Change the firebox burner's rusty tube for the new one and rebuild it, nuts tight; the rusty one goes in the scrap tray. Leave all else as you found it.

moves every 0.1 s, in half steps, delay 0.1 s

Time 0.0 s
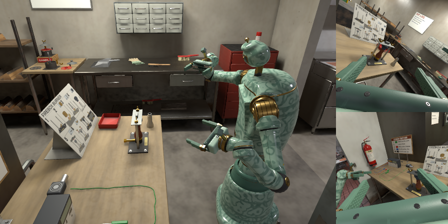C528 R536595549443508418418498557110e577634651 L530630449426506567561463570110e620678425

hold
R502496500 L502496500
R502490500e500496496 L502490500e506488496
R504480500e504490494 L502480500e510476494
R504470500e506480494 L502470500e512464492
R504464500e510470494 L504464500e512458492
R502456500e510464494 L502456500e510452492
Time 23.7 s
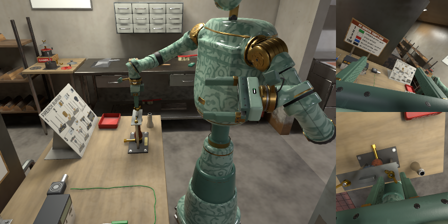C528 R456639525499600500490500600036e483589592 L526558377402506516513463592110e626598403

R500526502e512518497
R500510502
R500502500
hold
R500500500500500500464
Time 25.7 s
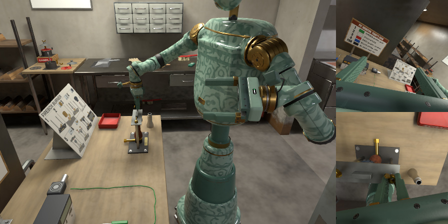C528 R456641526499600500463500593016e485592592 L525558377402506516513463592110e626598403

R476522578500498500500
R471546588e535504552
R472558582e538510542
R480576565
R486588546
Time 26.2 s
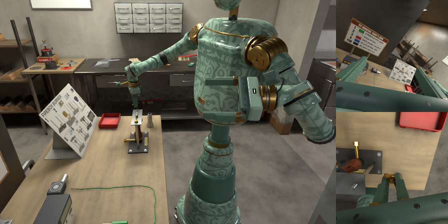C528 R450650545500600500462500593016e491591604 L525558377402506516513463592110e626598403

R491600527
R496602513
R501604504
R502598500
R502582498
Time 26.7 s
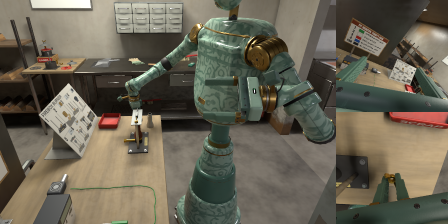C528 R448676550500600500462500593016e497599601 L525558377402506516513463592110e626598403

R502562498
R502542498
R502528498500500502522
hold
R500504500
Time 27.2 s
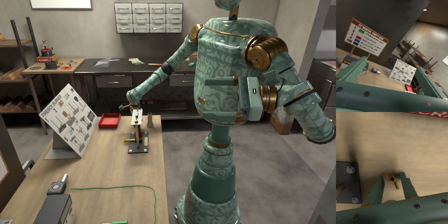C528 R448689550499600500462500593038e498605594 L525558377402506516513463592110e626598403

hold
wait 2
R500472500
R500444498500500500462
R500416498
R501400494
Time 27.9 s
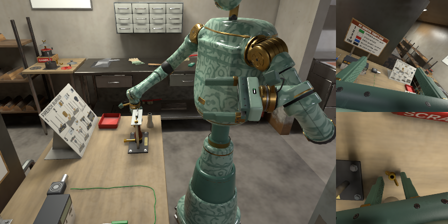C528 R448684550499600500462500593036e498603597 L525558377402506516513463592110e626598403

R504390487500502498500
R505392479500504498500
R508394467500506498500
R512400454500506498500e473478493
R519408439500510498500
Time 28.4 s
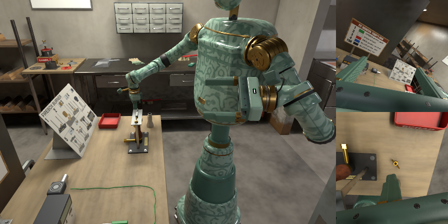C528 R449658546499600500464500593000e493594604 L525558377402506516513463592110e626598403

R521420427500512498500
R525434414500514498500
R528448406500514498500
R530460401502516500500
R531466397500516500500
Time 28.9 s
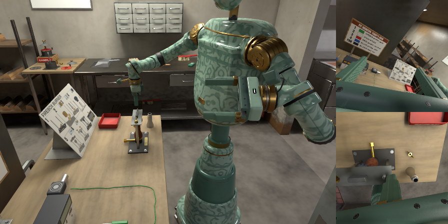C528 R455639527500600499474500597000e484591593 L525558377402506516513463592110e626598402

R531470397500518500500
R530478401500516498500e479498412
R526510418500514498500
R521542441500510500500
R512556470
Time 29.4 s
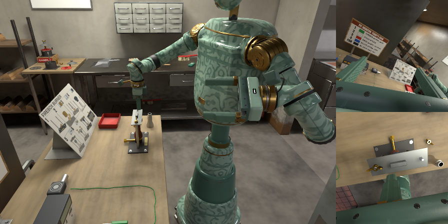C528 R463634501500600500488500599000e478590572 L525558377402506516513463592110e626598403

R501548492
R480530504498500500500
R462512505
R451500498
R452498490
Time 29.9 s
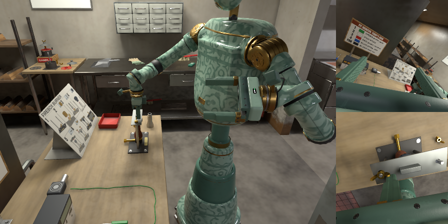C528 R461643498500600500491500600000e481595567 L526558377402506516513463592110e626598403

R466498474
R487500459
R502498451
R512498454
R528498466
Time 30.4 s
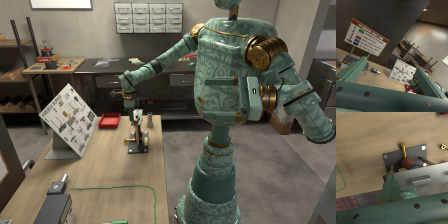C528 R454643491500600501491500600000e480593558 L525558377402506516513463592110e626598403

R542500485
R551500502e510518513
R548500514
R534500530
R515498542
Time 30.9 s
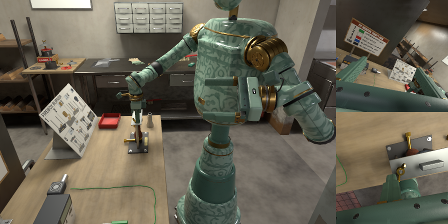C528 R464643487500600500490500600000e481596558 L525558377402506516513463592110e626598402

R500500550
R488500550
R472500534
R458498515
R451500498
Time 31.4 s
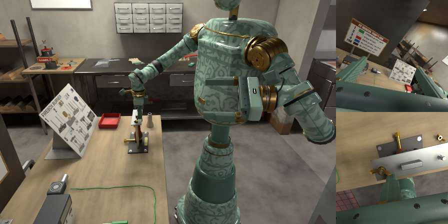C528 R463643498500600500491500600000e481596568 L526558377402506516513463592110e626598402

R452500488
R466498474
R485498460
R502498451
R514498452
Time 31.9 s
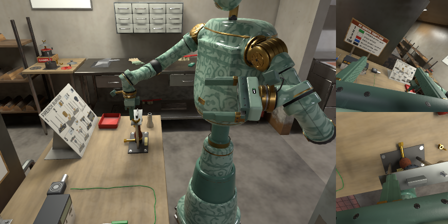C528 R454643493501600500491500600000e480594561 L525558378402506516513463592110e626598402

R530498464
R542498485
R551500502e512516513
R548500514
R534500530
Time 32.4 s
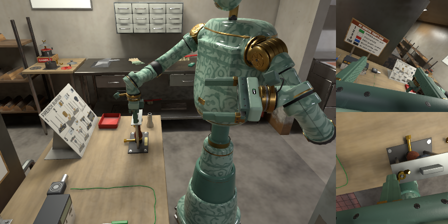C528 R461643486500600500490500600000e481595556 L525558377402506516513463592110e626598402

R515500542
R500500548
R488500550
R472498536
R458498515
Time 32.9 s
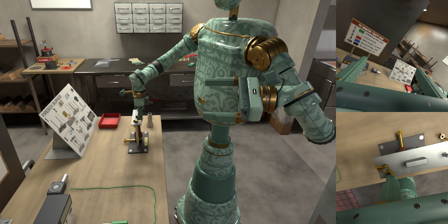C528 R465643496500600500491500600000e481596567 L525558377402506516513463592110e626598403

R451500498
R452500488
R466500474
R485498462
R496498470
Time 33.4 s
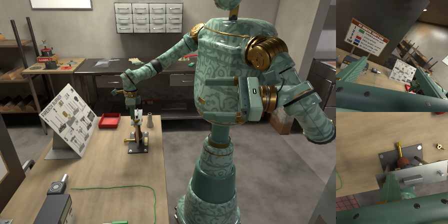C528 R454643495501600500491500600000e480594563 L525558377402506516513463592110e626598403

R500498486
hold
hold
R507498479
R516498464
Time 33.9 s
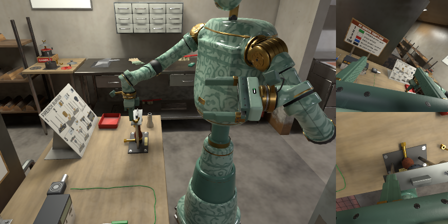C528 R454643492500600500491500600000e480594559 L525558377402506516513463592110e626598403

R530498466
R542498483
R550500500
R550500512e509516521
R534500530e506514533
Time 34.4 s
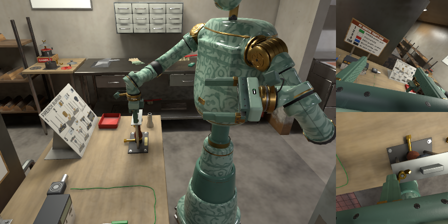C528 R461643486500600500490500600000e481595556 L525558377402506516513463592110e626598403

R513498543e504506544
R498498549
R488500550
R472500536
R458500517
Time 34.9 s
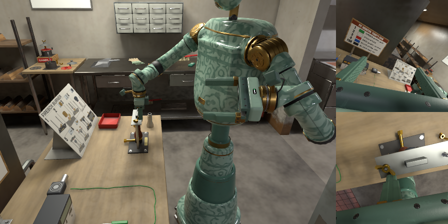C528 R465642496500600500491500600000e482596567 L525558377402506516513463592110e626598403

R451500498
R452500488
R466498472
R487498459
R502498451
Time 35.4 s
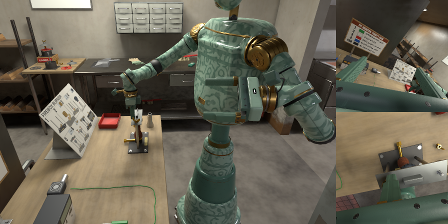C528 R454643495501600500491500600000e480594563 L525558377402506516513463592110e626598403

R512498452
R530498464
R542498483
R551498502
R550500514
